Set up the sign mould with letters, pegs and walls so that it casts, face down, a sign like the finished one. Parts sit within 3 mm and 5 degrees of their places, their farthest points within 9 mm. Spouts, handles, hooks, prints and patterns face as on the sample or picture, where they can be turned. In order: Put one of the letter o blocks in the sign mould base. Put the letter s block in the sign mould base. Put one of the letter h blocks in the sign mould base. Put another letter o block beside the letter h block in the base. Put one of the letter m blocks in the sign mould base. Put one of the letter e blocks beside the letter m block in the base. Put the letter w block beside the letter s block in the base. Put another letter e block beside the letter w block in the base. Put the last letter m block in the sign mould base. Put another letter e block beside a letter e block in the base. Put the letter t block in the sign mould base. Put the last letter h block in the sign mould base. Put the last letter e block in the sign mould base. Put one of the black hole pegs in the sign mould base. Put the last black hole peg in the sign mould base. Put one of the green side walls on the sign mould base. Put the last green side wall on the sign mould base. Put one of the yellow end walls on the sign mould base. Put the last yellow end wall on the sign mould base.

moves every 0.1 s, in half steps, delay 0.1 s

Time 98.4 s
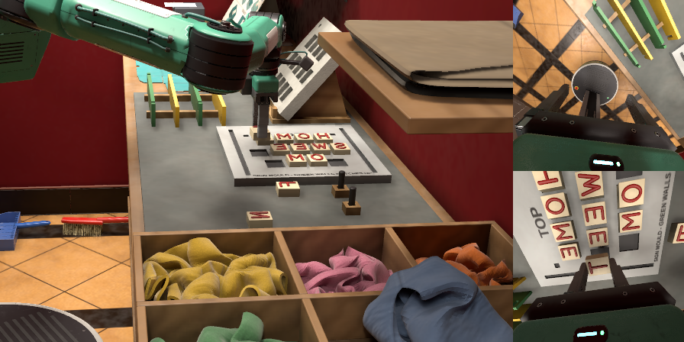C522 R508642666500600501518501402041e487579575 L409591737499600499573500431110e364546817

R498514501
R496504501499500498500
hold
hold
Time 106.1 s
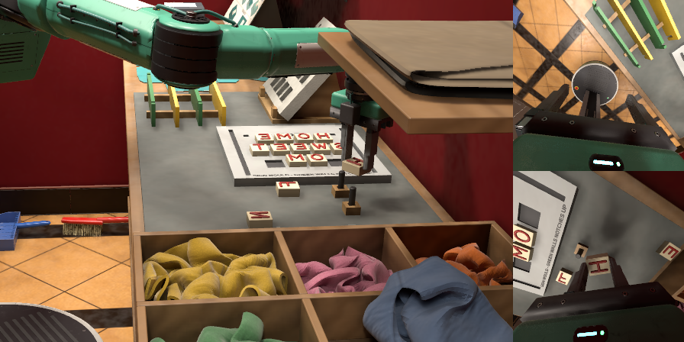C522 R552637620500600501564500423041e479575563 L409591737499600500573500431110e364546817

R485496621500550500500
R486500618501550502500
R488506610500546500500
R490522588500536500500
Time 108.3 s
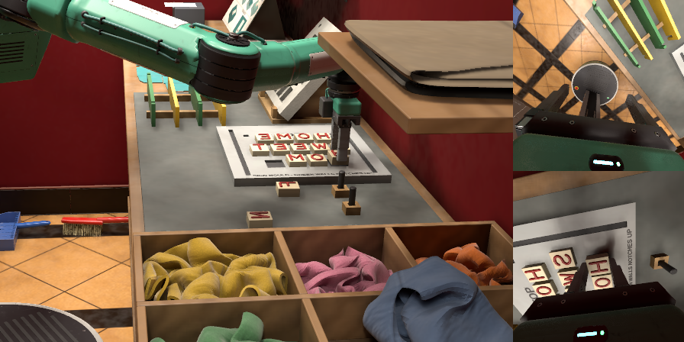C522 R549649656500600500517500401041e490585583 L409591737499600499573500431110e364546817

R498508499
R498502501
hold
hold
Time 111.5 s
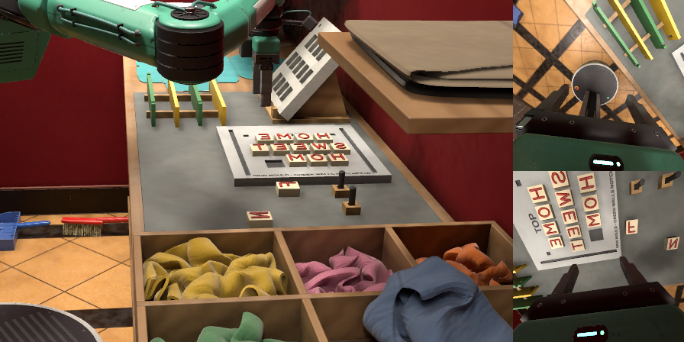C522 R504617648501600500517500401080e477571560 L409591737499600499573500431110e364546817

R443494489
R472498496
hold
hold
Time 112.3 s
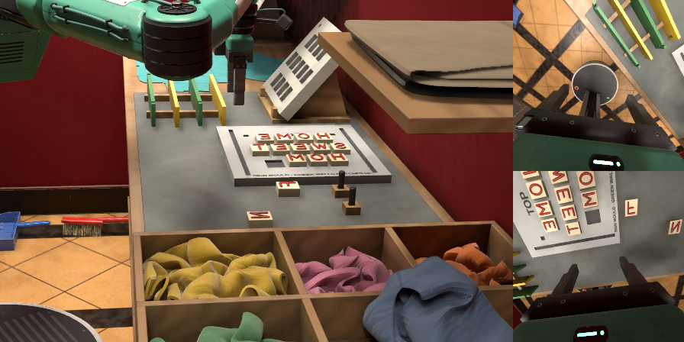C522 R494617647500600500517500401080e473569556 L409591737499600499573500432110e364546817

hold
hold
hold
hold
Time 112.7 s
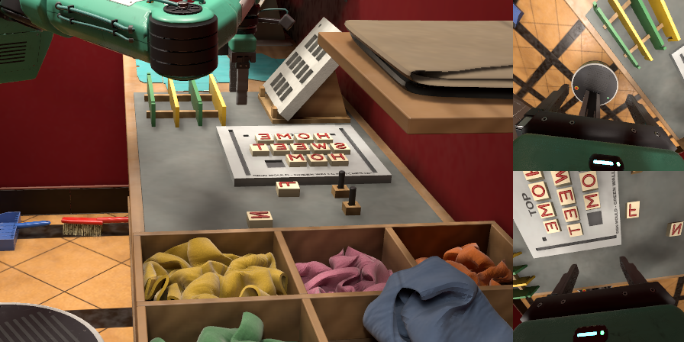C522 R495617648500600500518500402080e474569557 L410591737499600499573500432110e364546817

hold
hold
hold
B502499500
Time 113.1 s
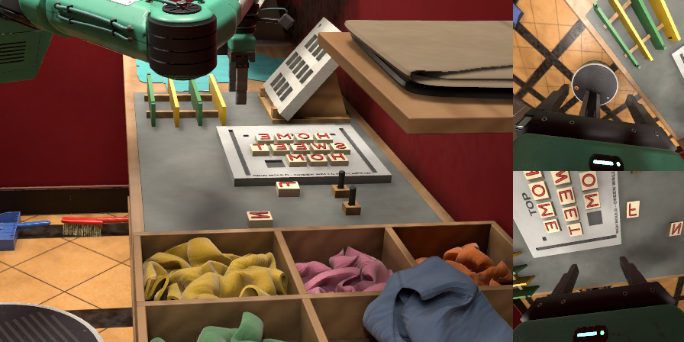C522 R495617648500600500518500402080e474569557 L409591737499600499573500432110e364546817

B504498500
hold
hold
hold
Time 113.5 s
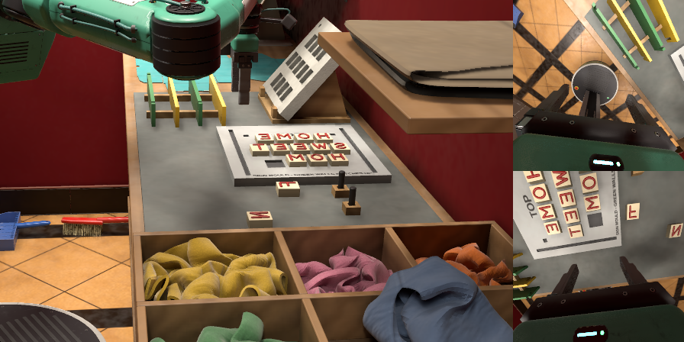C522 R497617648500600500518500402080e476569557 L411591738499600499573500432110e365546817

hold
hold
hold
hold
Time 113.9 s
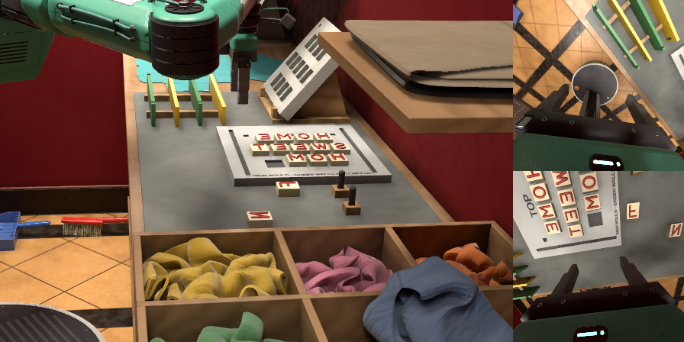C522 R496617648501600500518500402080e475569557 L410591737499600499573500432110e365546817

hold
hold
R510504478499500498472
R527512455501502496500
R542518430500502494500
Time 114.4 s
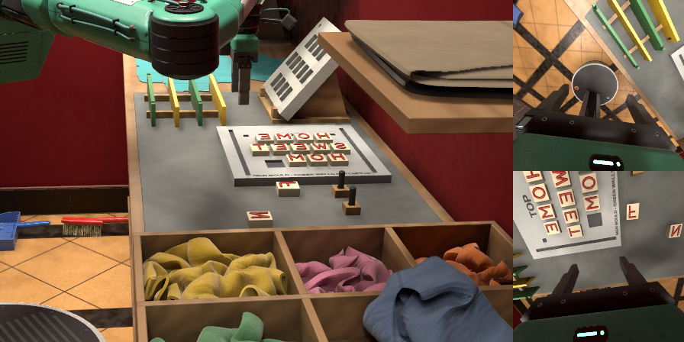C522 R498618645501600500518500402059e472567553 L410591738499600499573500432110e365546817

R554522412500502492500
R561526401502502491500
R562528399502502491500
R564528396502502491500
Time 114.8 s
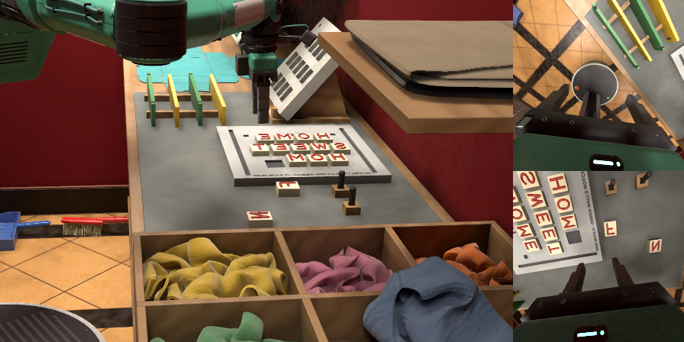C522 R511623626506600501516500401052e459558544 L410591737499600499573500432110e365546817

R564526398502504491500
R564526398501504489500e468484484
R562526399499502490500e478492490
R565526400499502490500e486492494
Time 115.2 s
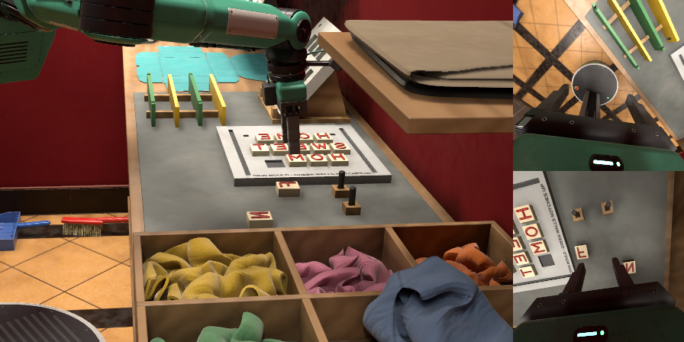C522 R523629607512599502514500401052e452554540 L410591737499600499573500432110e365546818

R568526405502502491500e498500499
R579526415502502491500
R593524425500502494500
R603520447499502496500
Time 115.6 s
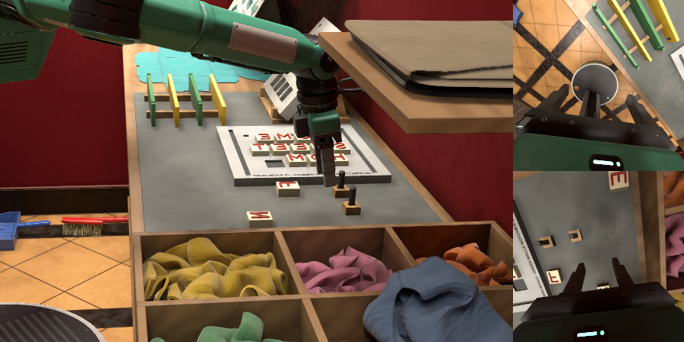C522 R539636586518598503513500401052e451554540 L410591737499600499573500432110e365546818

R613518465499502496500
R617514481
R616514491
R599518498
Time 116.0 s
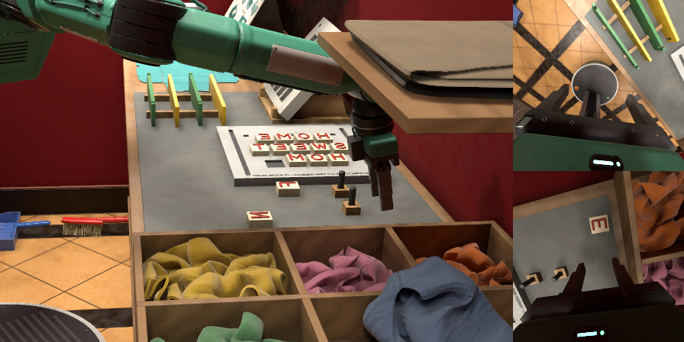C522 R563640576520598502512500401052e465563548 L411591737499600499573500432110e364546818

R575524501
R542522502
R512520505
hold
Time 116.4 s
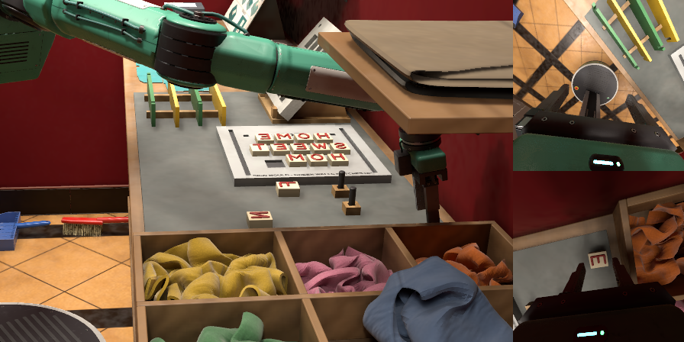C522 R580645575520598502512500401052e478573560 L411591738499600499573500432110e364546818

R497500503
hold
hold
R498498501
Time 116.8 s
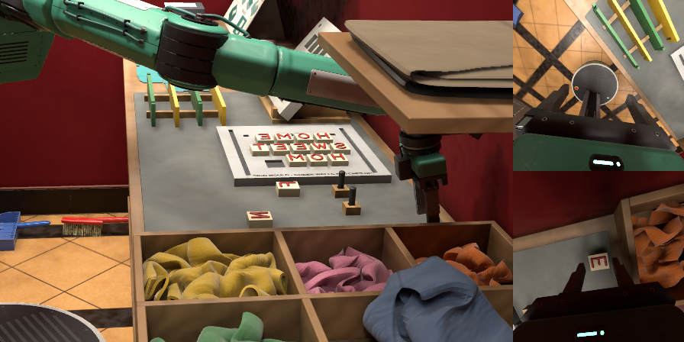C522 R580647576520598502512499401052e478574560 L410591737499600499573500432110e364546818

R498500501
R496512501502500499500
R494528502
R494532502
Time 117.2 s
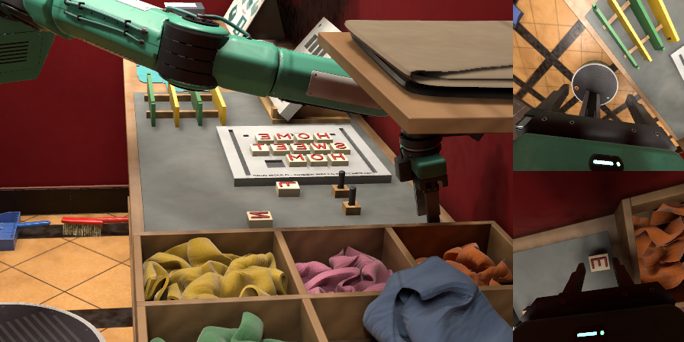C522 R580649576520598502512500401052e478575560 L410591737499600499573500432110e364546818

R496528501500500500460
R496516501500500500460
R496504501500500500460
R496500501500500500490
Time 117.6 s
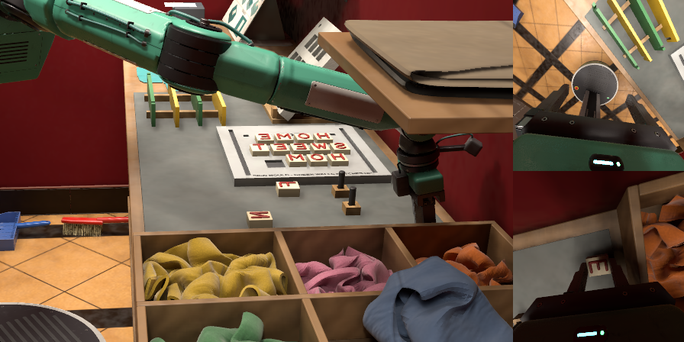C522 R580654576520598503512500401041e479576561 L410591737499600499573500432110e364546818

R498496501500500500490
R498478501500500500490
R496454501
R490434507
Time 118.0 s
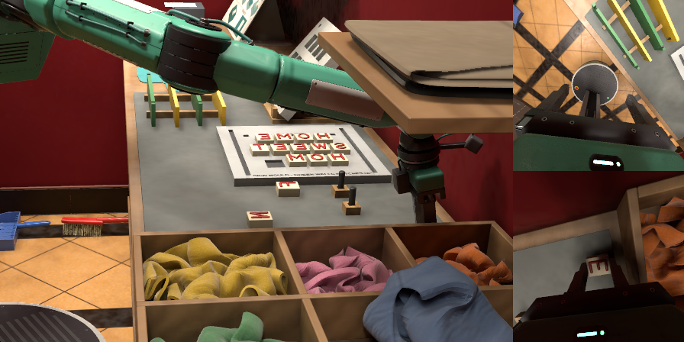C522 R580652576520598503512500401041e479575561 L411591737499600499573500432110e365546818

R482426518
R465434537
R446448559500498500500
R431470578
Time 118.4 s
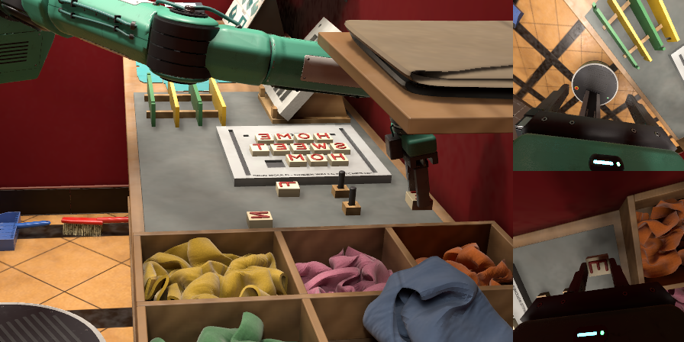C522 R575638582520598502512500401041e475570556 L410591737499600499573500432110e364546818

R420486592
R418496597501498502500
R416498597
R414500598501498502500
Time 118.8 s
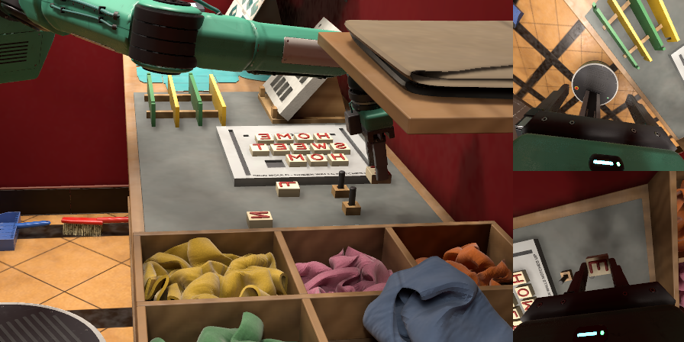C522 R558635601520598502513500401041e469566551 L410591737499600499573500432110e364546818

R415500595500498500500
R415500595
R416500597502498501500
R416498597501496502500
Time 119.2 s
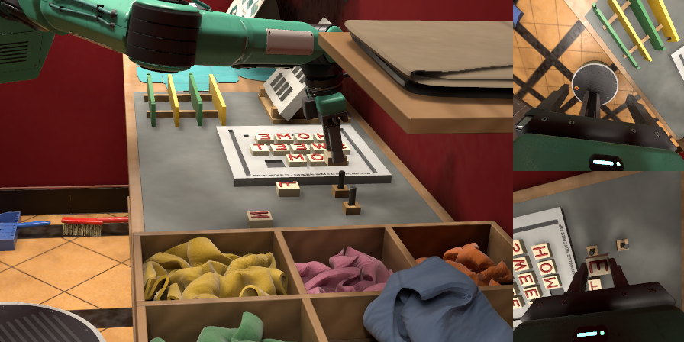C522 R541636621521598502514500401041e468565550 L410591737499600499573500432110e365546818

R415498595
R416502593500498500500
R423510587e535524534
R439524570e535520534
